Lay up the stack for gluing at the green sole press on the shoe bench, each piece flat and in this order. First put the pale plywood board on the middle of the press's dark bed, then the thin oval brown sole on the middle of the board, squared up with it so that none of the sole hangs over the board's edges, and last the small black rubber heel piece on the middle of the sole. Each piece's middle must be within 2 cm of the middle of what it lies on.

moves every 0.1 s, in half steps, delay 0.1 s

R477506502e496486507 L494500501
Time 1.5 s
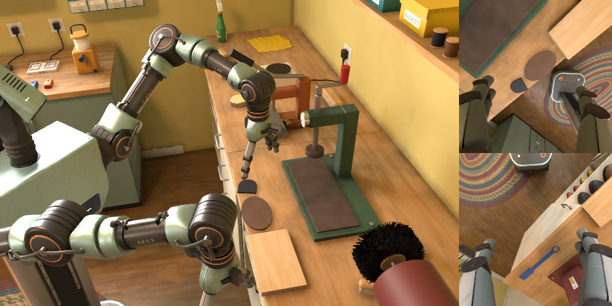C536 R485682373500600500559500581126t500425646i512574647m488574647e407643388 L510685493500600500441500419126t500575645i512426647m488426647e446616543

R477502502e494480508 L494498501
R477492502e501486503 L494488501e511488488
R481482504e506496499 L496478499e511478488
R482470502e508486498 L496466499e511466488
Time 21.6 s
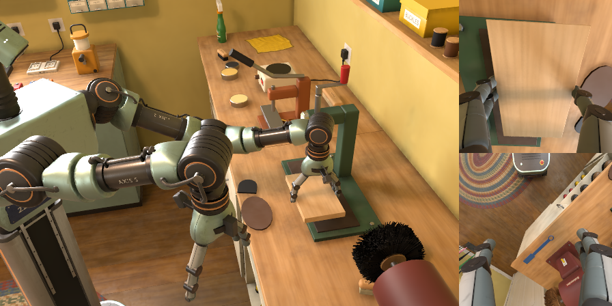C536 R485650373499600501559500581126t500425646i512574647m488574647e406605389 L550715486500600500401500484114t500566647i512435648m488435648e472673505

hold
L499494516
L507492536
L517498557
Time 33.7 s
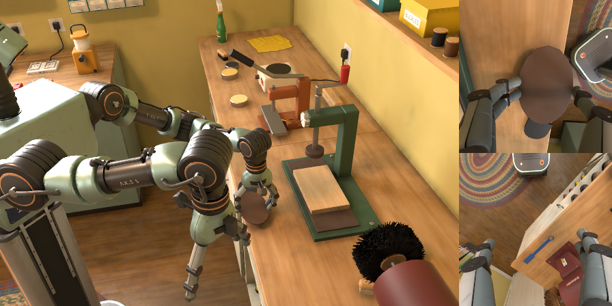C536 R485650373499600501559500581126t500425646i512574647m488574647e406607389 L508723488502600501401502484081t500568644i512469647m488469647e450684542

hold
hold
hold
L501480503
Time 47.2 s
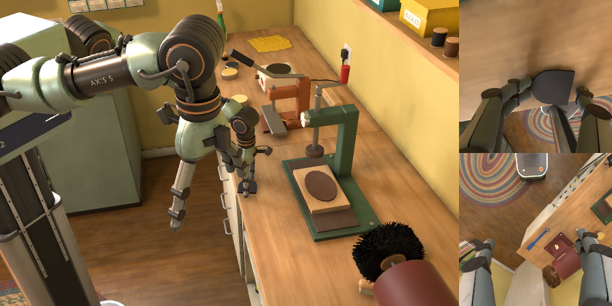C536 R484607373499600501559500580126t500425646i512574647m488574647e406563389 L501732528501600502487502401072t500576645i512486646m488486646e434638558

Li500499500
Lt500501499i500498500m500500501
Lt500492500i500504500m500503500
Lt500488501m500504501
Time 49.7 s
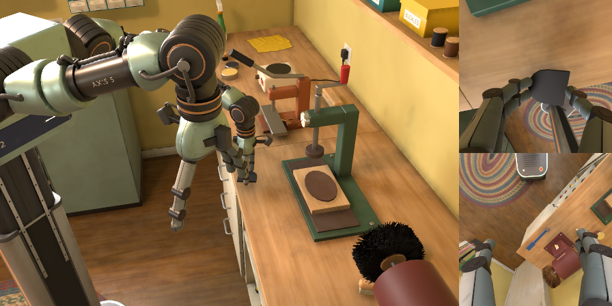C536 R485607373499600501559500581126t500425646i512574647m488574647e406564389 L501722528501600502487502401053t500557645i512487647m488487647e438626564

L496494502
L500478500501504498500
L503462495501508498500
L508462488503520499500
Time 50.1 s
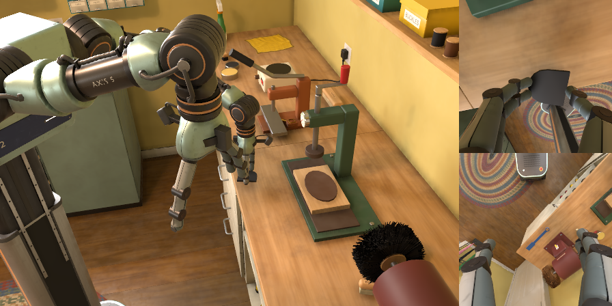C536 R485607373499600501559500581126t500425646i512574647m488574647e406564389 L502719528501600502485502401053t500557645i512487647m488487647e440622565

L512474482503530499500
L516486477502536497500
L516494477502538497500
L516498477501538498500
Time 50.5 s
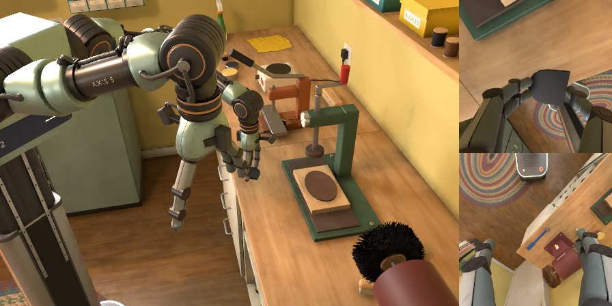C536 R485607373499600501559500580126t500425646i512574647m488574647e406564389 L506715523502600503464504407053t500557645i512487647m488487647e440627562

L516498477501536498500
L517498475502538497500
L517498475502536497500
L517498475502536497500
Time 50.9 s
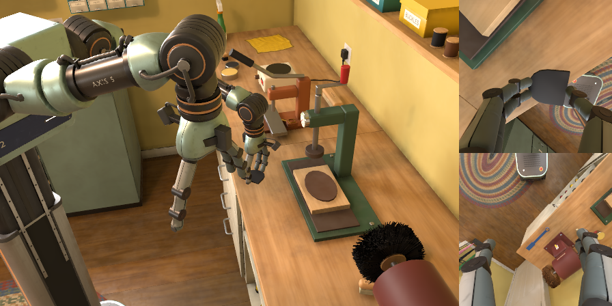C536 R485607373499600501559500581126t500425646i512574647m488574647e406564389 L511715517505600503438506422053t500557645i512487647m488487647e440636556

L517498475502538497500
L516500477502538497500
L518500476502536497500
L517498478502536497500
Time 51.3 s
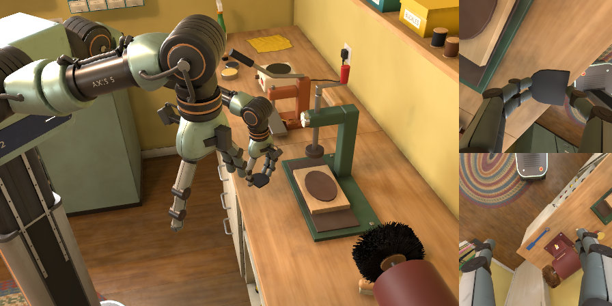C536 R485607373499600501559500581126t500425646i512574647m488574647e406564389 L514715513507600503421507439053t500557645i512487647m488487647e441642550

L517498475502538497500
L517498475502538497500
L517500475501536498500
L518498476501536498500
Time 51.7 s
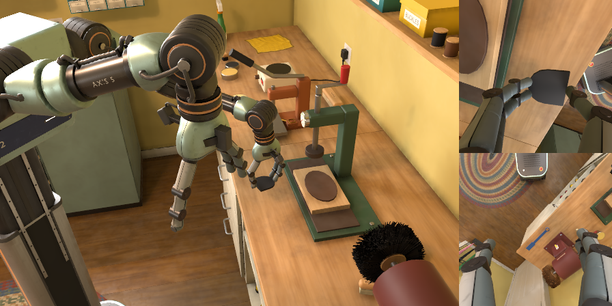C536 R485607373499600501559500581126t500425646i512574647m488574647e406564389 L519715508509600503408510462053t500557645i512487647m488487647e442647543

L520498475502534497500
L519498472502526497500
L519500472501516498500
L512500482500508500500
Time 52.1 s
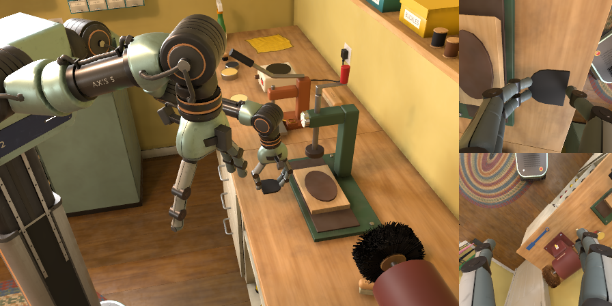C536 R485607373499600501559500581126t500425646i512574647m488574647e406564389 L524715502511599502402511483053t500557645i512487647m488487647e445650536

hold
hold
hold
hold
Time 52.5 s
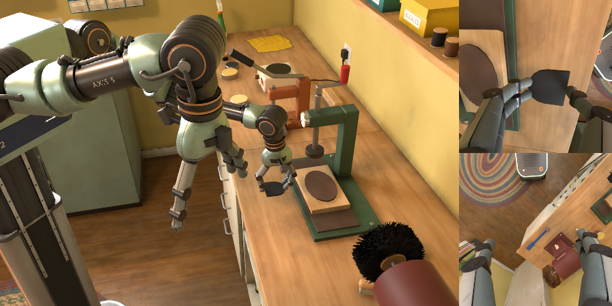C536 R485607373499600501559500581126t500425646i512574647m488574647e406564389 L525715500510599501402511485053t500557645i512487647m488487647e445651534

hold
R477510502
R477514502e505522503 L497496501e511508488
R476522503e505528503 Le512512493
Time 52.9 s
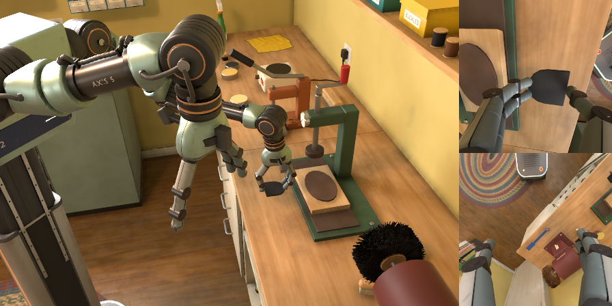C536 R485608372499600501559500581126t500425646i512574647m488574647e406564389 L525715500511599501402511485053t500557645i512487647m488487647e445651534

R477526506e506540502 Le512518496
R478532504e507550500 Le512520496
R479538503e507556500 Le514524497
R479542503e507558500 Le516526498
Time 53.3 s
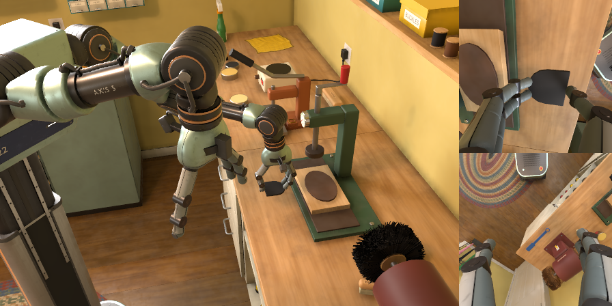C536 R485613373499600501559500581126t500425646i512574647m488574647e406569389 L525715500511599501402511485053t500557645i512487647m488487647e446654537

R479546503e506558502 Le516528498
R478548504e506552502 Le516528498
R478548504e506554502 Le516528498
R471562504e507560500 Le516528498
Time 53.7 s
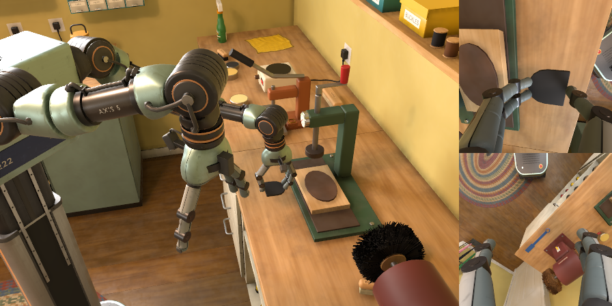C536 R486619373502600500559499581126t500425646i512574647m488574647e405576390 L526715500511599501402511485053t500557645i512487647m488487647e448659540

R467572502e510568499 Le516530498
R466574501e510568499 Le517530497
R464572503e508568498 Le515530496
R466566504e508566498 Le515530496
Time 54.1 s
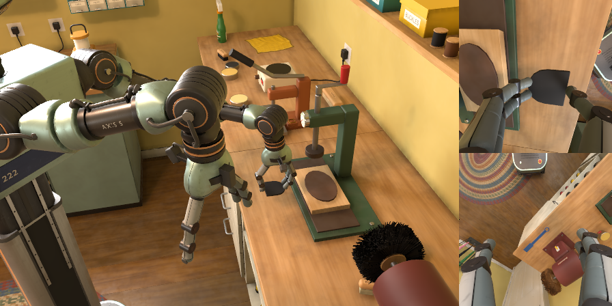C536 R486628373503600500559499581126t500425646i512574647m488574647e405584390 L526715500511599501402511485053t500557645i512487647m488487647e450663542

R466560504e511570498 L494500501e515530496
R467554502e512568496 Le512528493
R474536502501500503500e511554498 L496500502e511522491
R482514502e507538500 Le508518488
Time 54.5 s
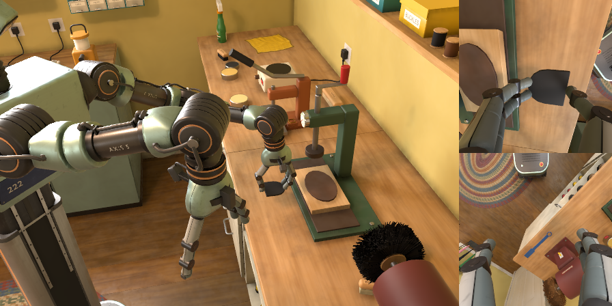C536 R484637372498600501559500580126t500425646i512574647m488574647e406592389 L525715500511599501402511485053t500557645i512487647m488487647e452667544

hold
hold
L494500501
hold
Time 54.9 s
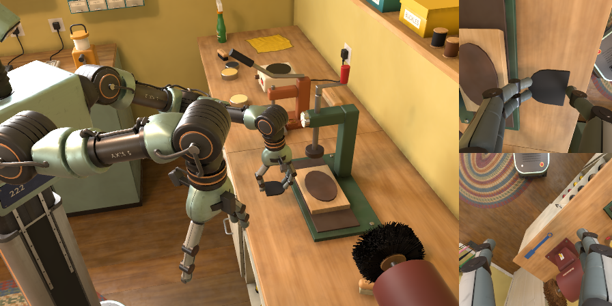C536 R485637373499600500559500581126t500425646i512574647m488574647e406593389 L525715500511599501402511485053t500557645i512487647m488487647e452667544

hold
L516500506
L537498510501500498500
L560498511
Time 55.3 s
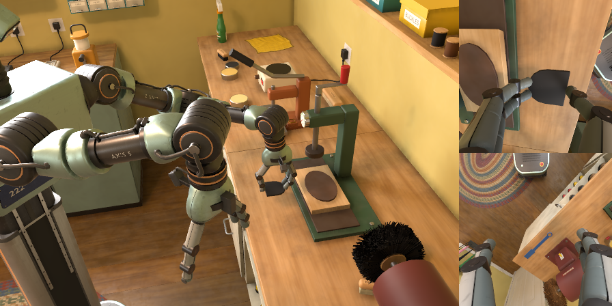C536 R485637373499600500559500581126t500425646i512574647m488574647e406594389 L528715501511599501402511485053t500557645i512487647m488487647e454668541

R479508503 L578498514
L590498517
L592498521501498498500
L580498518
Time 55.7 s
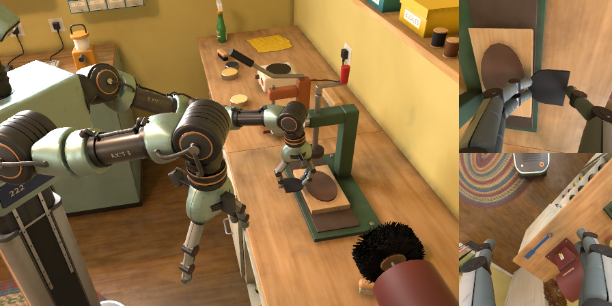C536 R485637373499600500559500581126t500425646i512574647m488574647e405593389 L545715504510599501402510485053t500557645i512487647m488487647e464667525

L568500514
L548506511
L530514508
L514520504501500498500
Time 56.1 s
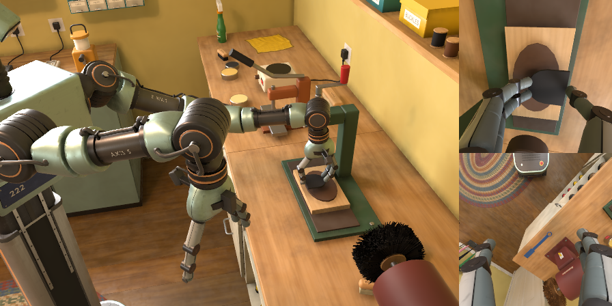C536 R485637373500600500559500581126t500425646i512574647m488574647e405592389 L561716507510599502402511485053t500557645i512487647m488487647e472658513

L501520503
L492514502
hold
hold
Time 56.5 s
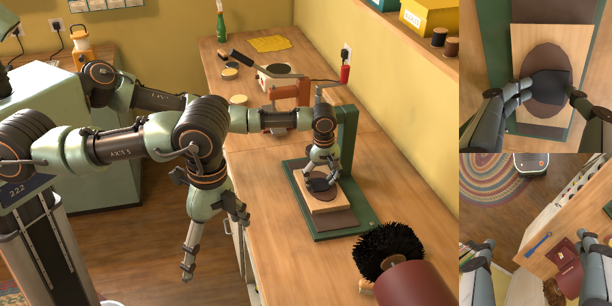C536 R485637373500600500559500581126t500425646i512574647m488574647e405592389 L562720507511599502402511485053t500557645i512487647m488487647e474656510

hold
Lm500505498
Lt500496501i500503499m500502499
L487498501500500500500t500501500i500499500m500499500
Lt500502500i500498500m500498500
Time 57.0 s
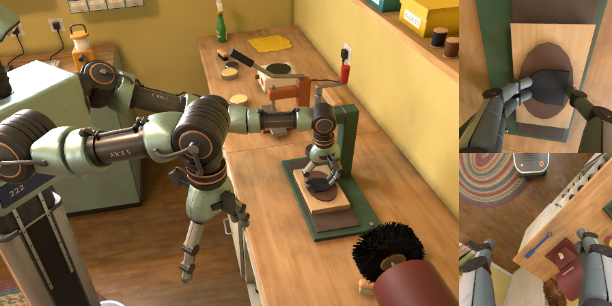C536 R485637373499600500559500581126t500425646i512574647m488574647e405592389 L562720507511599502402511485054t500558645i512487647m488486647e474656510

Lt500503500i500497500m500497500
Lt500504500i500496500m500496500
L487496501t500507500i500486500m500486500
Lt500513499i500471499m500471499
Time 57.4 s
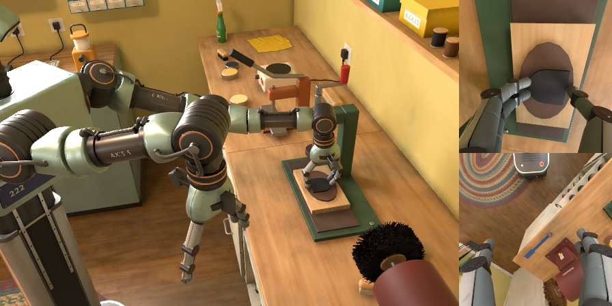C536 R485637373499600500559500581126t500425646i512574647m488574647e405593389 L562720507510599502402511485060t500561645i512483647m488483647e474656510

Lt500518499i500467501m500467501
Lt500511500i500464499m500464499
Lt500503501i500469500m500469500
Lt500499501
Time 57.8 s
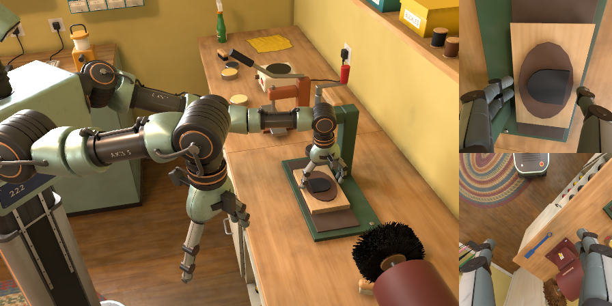C536 R485637373499600500559500581126t500425646i512574647m488574647e405592389 L562719507510599502402511485115t500578644i512446648m488446648e474656510

Li500487499m500487499
Li500493499m500493499
Lt500499500
L488488499
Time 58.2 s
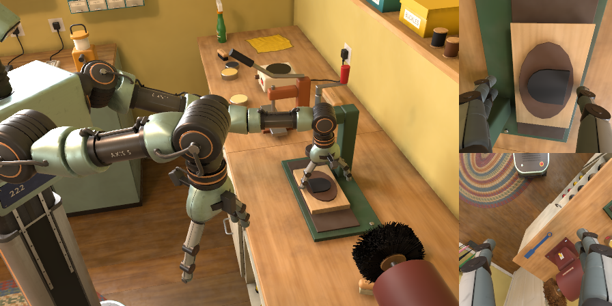C536 R485637373499600500559500581126t500425646i512574647m488574647e405592389 L562719507510599502402511485126t500577645i512427647m488427647e474656510

L489472495
L481456492
R476508503 L466448487
L446454483499498502500
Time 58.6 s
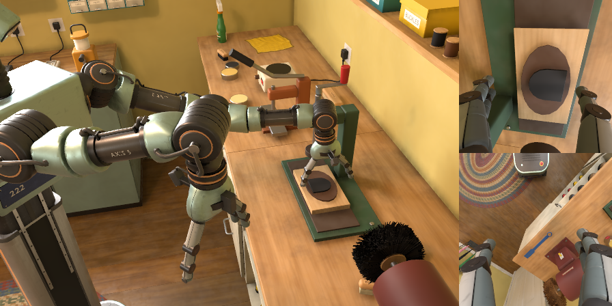C536 R485637373500600500559500581126t500425646i512574647m488574647e405592389 L561713506511599502402511485126t500575645i512426647m488426647e472659513

L430472482499498504500
L419484481498500506500
L408490479497500508500
L399488478497500508500
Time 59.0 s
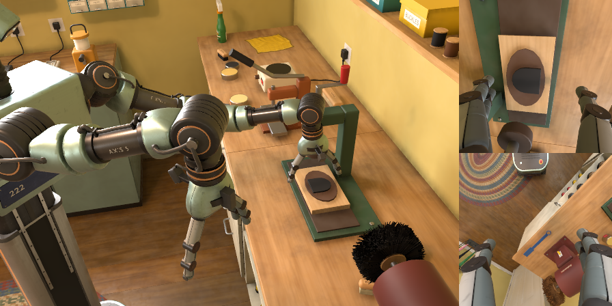C536 R485636373501600500559499581126t500425646i512574647m488574647e405592390 L545708501507600501401508485126t500575645i512426647m488426647e464666525

L393488476497500508500
L395488477497498508500
L402488477497498508500
L412490480498498506500
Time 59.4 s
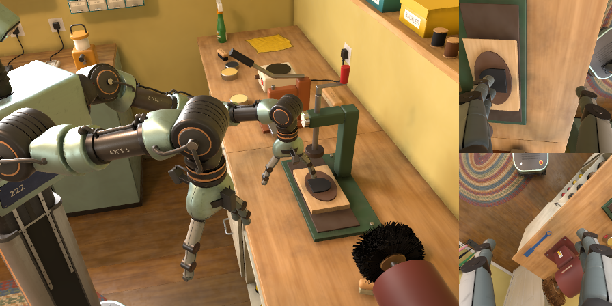C536 R485636373501600500559499581126t500425646i512574647m488574647e405592389 L526705497503600501401503485126t500575645i512426647m488426647e457667538

L431492485499500504500
L451494491
L472496495
hold
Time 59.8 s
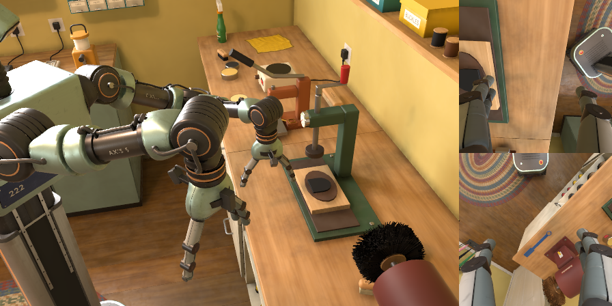C536 R485636373501600500559500581126t500425646i512574647m488574647e405592389 L514704493501600501401501485126t500575645i512426647m488426647e454665544

hold
hold
hold
hold
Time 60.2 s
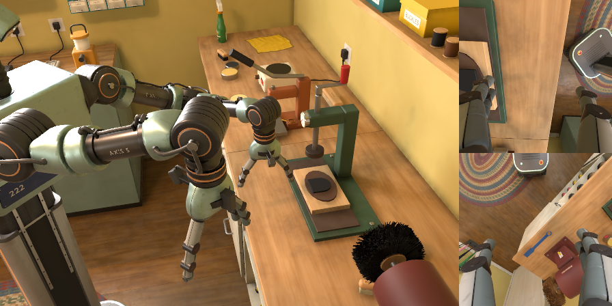C536 R485636373501600500559500581126t500425646i512574647m488574647e405592390 L514704493501600500401501485126t500575645i512426647m488426647e454665544

hold
hold
hold
hold
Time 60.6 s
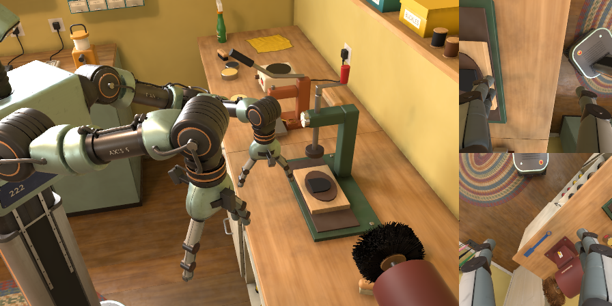C536 R485636373501600500559500581126t500425646i512574647m488574647e405592390 L514704493501600500401501485126t500575645i512426647m488426647e454665544

hold
hold
hold
hold
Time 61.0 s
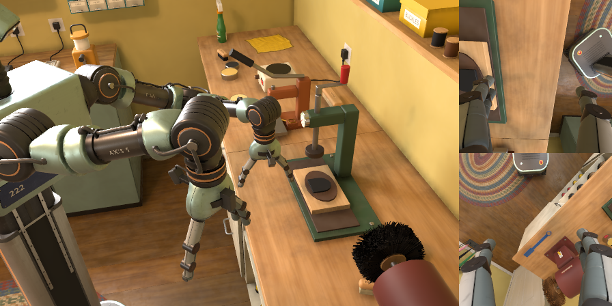C536 R485636373501600500559500581126t500425646i512574647m488574647e405592390 L514704493501600500401501485126t500575645i512426647m488426647e454665544

done
